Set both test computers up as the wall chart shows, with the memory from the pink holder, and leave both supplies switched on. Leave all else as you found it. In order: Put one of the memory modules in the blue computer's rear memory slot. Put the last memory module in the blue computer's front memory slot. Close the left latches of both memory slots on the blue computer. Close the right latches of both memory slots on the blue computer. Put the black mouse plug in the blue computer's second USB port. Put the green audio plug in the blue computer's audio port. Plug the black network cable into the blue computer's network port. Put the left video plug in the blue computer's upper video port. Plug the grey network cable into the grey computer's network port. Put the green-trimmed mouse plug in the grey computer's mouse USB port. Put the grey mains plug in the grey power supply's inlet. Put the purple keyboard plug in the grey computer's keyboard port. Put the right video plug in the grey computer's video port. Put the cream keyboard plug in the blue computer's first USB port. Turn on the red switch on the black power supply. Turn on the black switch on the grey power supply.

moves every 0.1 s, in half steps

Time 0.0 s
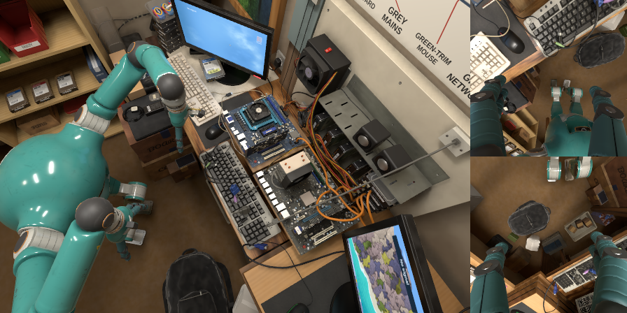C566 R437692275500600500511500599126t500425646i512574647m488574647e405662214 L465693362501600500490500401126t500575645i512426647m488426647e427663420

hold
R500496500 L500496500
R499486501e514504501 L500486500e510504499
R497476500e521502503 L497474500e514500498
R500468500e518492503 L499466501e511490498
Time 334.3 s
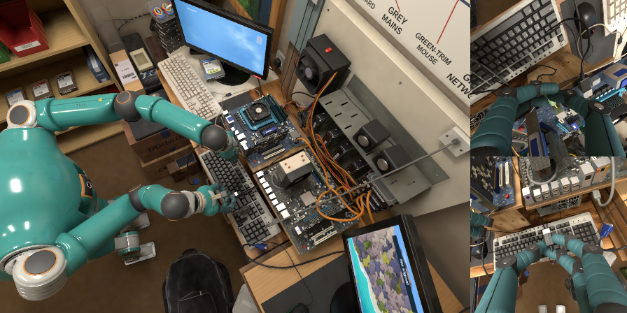C566 R505702305556577531532515406000t500490645i512513646m488500644e429715306 L510705350525592531501467595000t500507630i512505628m488493631e428661365

L507500505
L509500508
L510498505
L511498506t500488491i500505496m500515492
L500500500t500485489i500507495m500517491
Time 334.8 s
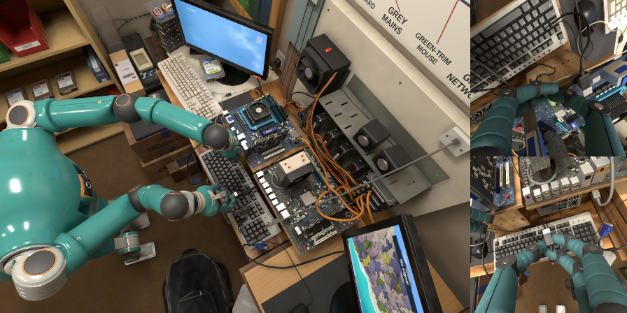C566 R505702304556577531532515406000t500490645i512513646m488500644e429715306 L511704351526592531501468595000t500507630i512505628m488492631e428661362

hold
hold
Li500506494
hold
hold
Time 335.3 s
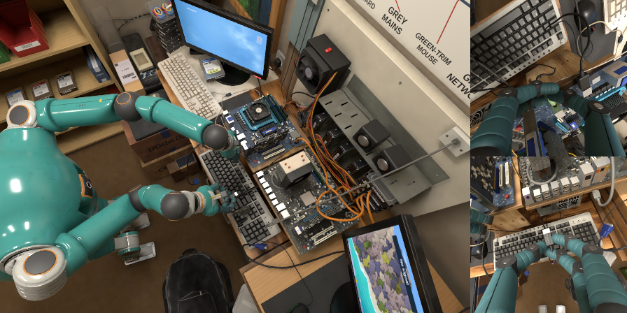C566 R505702304556577531532515406000t500490645i512513646m488500644e429715306 L511705351526591531500467595000t500506630i512506628m488492631e428661364

L501500501t500489491i500504496m500514492
L504498502m500514493
L505498503t500488490m500515492
Lt500486488i500506494m500517490
L505500503501500499500t500483486i500508493m500519489
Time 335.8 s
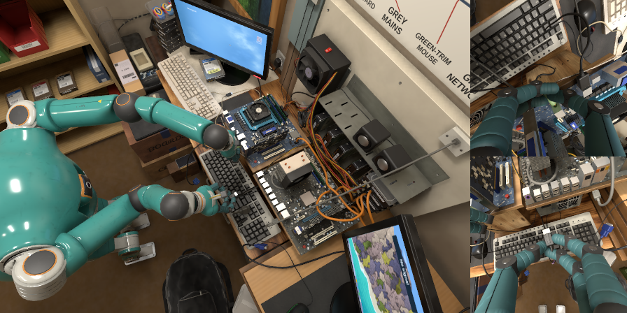C566 R505702304556577531532515406000t500490645i512513646m488500644e429715306 L511705351526591531501468595000t500506630i512505628m488492631e428661363

L507498505503500497500t500481484i500510491m500520487
L505498503503500497500t500480482i500512490m500522486
L505498503503500497500t500478479i500513488m500524483
L507498505503500497500
L505496503504500496500m500524484
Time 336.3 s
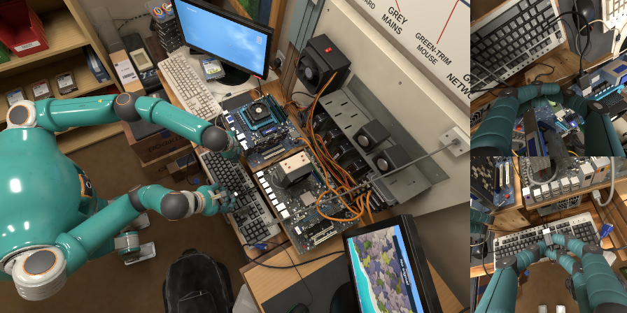C566 R505702304556577531532515406000t500490645i512513646m488500644e429715306 L511705351527590534500465594000t500506629i512506628m488492631e428661363

hold
L505496503502500496500
L507496505503498495500
L505496506504498496500
L505496506503500497500
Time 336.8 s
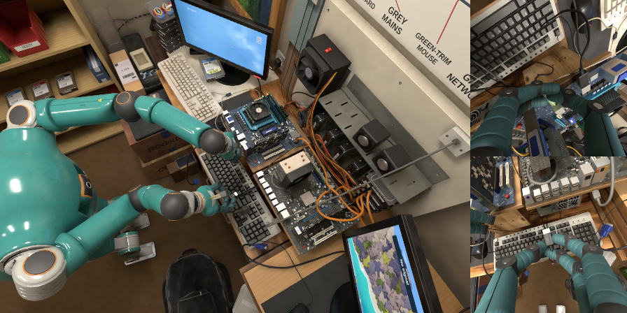C566 R505702304556577531532515406000t500490645i512513646m488500644e429715306 L511704351530588537499462592000t500505629i512507627m488492631e428661365

L505496506503500497500
L505496506504500496500
L505494506
L505494506503500497500
L505494506504500496500
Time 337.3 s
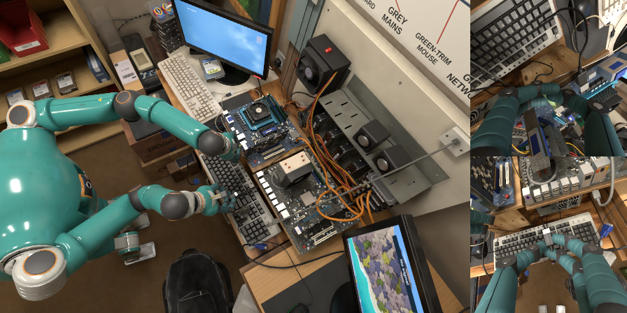C566 R505702304556577531532515406000t500490645i512513646m488500644e429715306 L511703351532586539499459591000t500505629i512507627m488492631e428661365

hold
L507498507502498496500
L507498505503498495500
L505498506504500496500
hold
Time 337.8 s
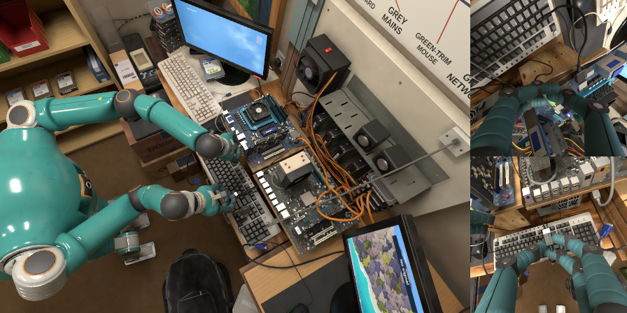C566 R505702304556577531532515406000t500490645i512513646m488500644e429715306 L512703351535584541498457590000t500505629i512507627m488492631e428661366

hold
hold
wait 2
L499500501
L499498501
L496496501
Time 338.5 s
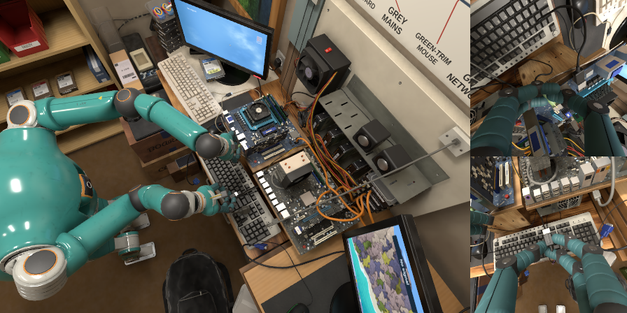C566 R505702305556577531532515406000t500490645i512513646m488500644e429715306 L511703351535584542497457590000t500506629i512507627m488492631e428661367

L494492500t500481482i500510491m500522486
L494494500t500484486i500507494m500520489
Lt500487489i500505495m500517491
Lt500490492i500502497m500514493
hold
